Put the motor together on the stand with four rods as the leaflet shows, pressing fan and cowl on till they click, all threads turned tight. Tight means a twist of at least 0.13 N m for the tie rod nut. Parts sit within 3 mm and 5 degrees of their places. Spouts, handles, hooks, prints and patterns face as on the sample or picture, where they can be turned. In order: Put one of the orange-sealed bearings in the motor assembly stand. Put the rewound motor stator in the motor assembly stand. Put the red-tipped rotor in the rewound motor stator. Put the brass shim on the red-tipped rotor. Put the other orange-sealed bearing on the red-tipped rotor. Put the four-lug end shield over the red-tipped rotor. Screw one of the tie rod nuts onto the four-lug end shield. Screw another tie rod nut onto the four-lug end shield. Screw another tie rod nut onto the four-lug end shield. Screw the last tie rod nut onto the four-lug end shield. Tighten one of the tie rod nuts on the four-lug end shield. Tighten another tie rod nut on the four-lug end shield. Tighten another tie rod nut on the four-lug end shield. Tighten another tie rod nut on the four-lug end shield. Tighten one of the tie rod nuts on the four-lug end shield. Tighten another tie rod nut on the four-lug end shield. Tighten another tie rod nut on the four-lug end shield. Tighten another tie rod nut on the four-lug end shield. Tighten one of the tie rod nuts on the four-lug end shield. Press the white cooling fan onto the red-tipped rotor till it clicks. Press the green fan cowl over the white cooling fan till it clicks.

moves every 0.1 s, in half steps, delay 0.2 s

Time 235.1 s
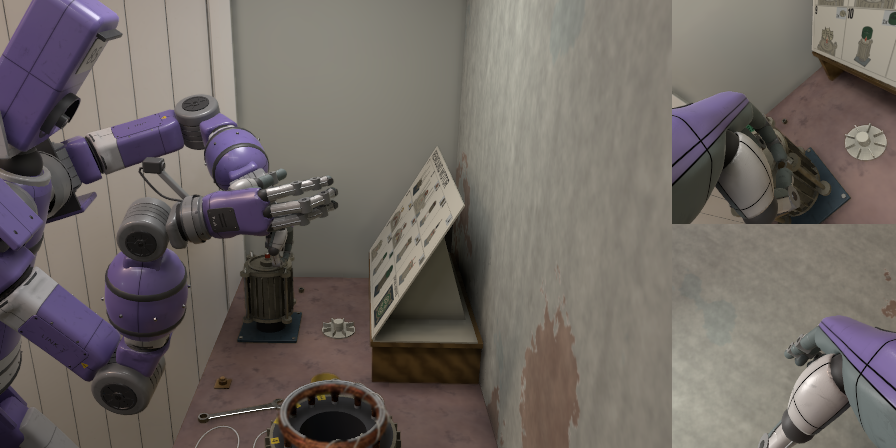C522 R485572464579482559559490420096t515488623i521606624m504606625r487607622e414655472 L466645562501600502483502402002t518466606i519443608m507455563r490457555e424578595

L426510526501478504500e479490528
L457520516501486501500e493494507
L484524507e502494493
L496520501e504500493
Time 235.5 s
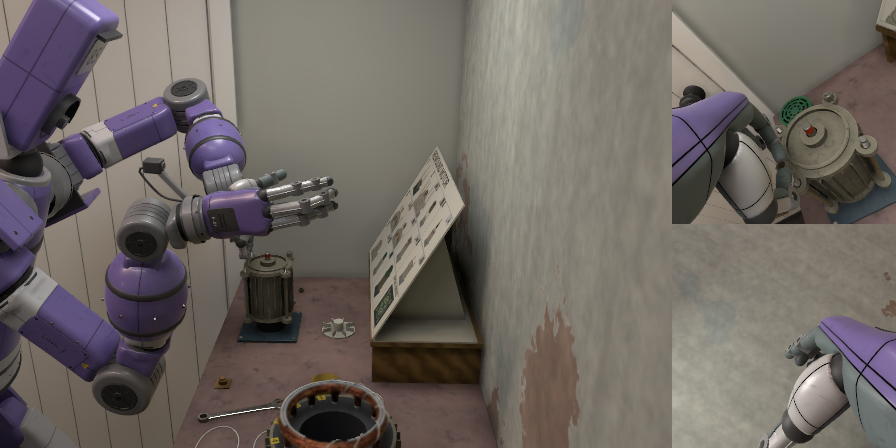C522 R485572464579482559559490420096t515488623i521606624m504606625r487607622e414655471 L448645568501600503500503400002t518466606i519443608m507455563r490457555e417570602

Le502498496
L500502500
hold
hold
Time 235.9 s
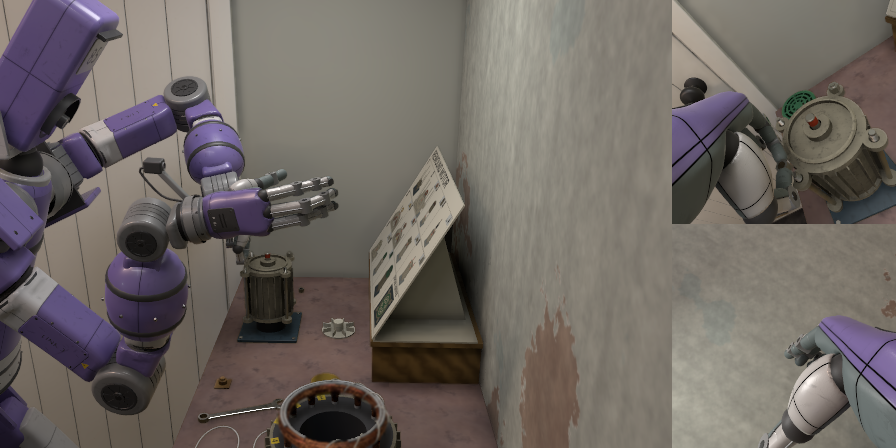C522 R485572464579483559559490420096t515488623i521606624m504606625r487607622e414655472 L447648569500600503502503400002t518466606i519443608m507455563r490457555e418569601

hold
L500506500503500500500
L500512500504500502500
L501516499504500502500
L500514500503500500500
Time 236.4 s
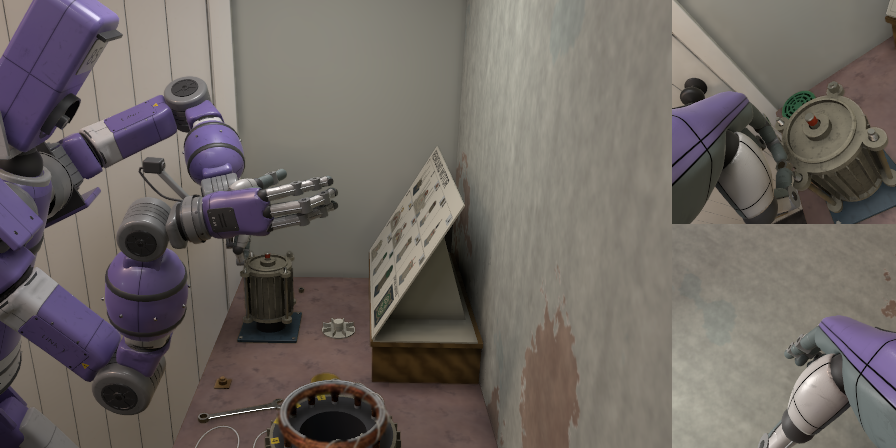C522 R485572464579482559559490420096t515488623i521606624m504606625r487607622e414655472 L447649569500600504502504400002t518466606i519443608m507455563r490457555e418569601

L500512500
L500512500t502494498i501508496
L500514500
L500514500
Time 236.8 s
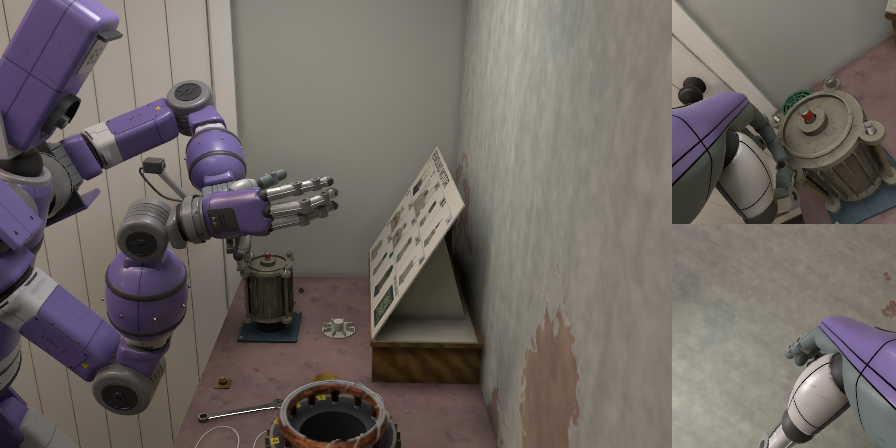C522 R485572464579483559559490420096t515488623i521606624m504606625r487607622e414655472 L447652569500600506502506400002t518466606i519443608m507455563r490457555e420571599

hold
L501504499
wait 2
L501504499500524500500
L501504501500550500500
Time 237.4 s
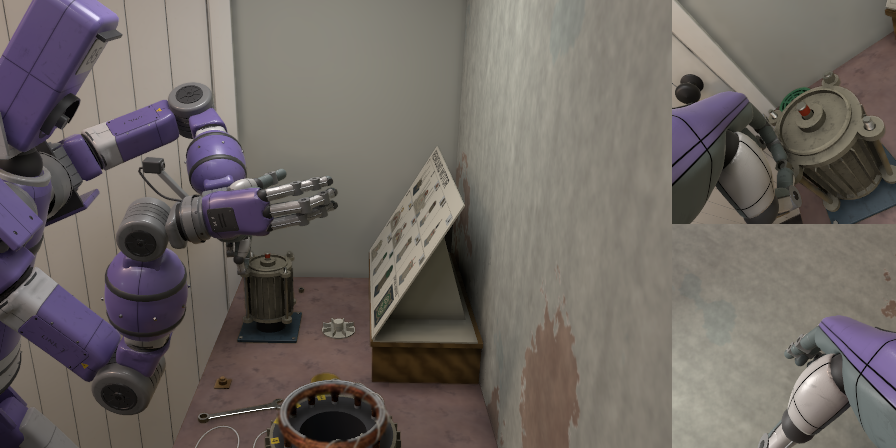C522 R485572464579482559559490420096t515488623i521606624m504606625r487607622e414655472 L447653569500600506502506400002t519466606i519443608m507455563r490457555e420572599

L501502501500576500500
L501502501500598500500e457500560
L501502501497608500500e435526589
L503502500497610500500e415556608
